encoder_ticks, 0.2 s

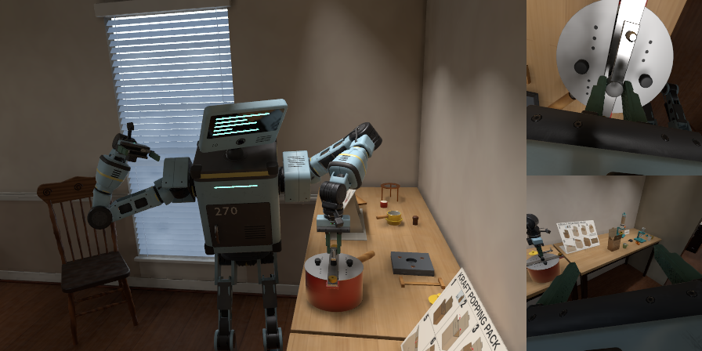R joints 60 63 50 140 -70 87 9, 255 -320 525, 81 58 -7, 57 -74 35, 110. L joints -7 129 17 121 -66 62 31, 395 350 187, 2 0 -100, -16 -99 0, 23. Torso joints 467. Base. Camera 1734 163 838, -96 -3 -27, -2 100 -5
2727,2764,2614,3643,1254,3043,2151,110,1969,3511,2246,3428,1301,2748,2400,23,467,0,0,2048

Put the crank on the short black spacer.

2727,2764,2614,3643,1254,3043,2151,110,1958,3513,2245,3430,1293,2737,2405,0,467,0,0,2048
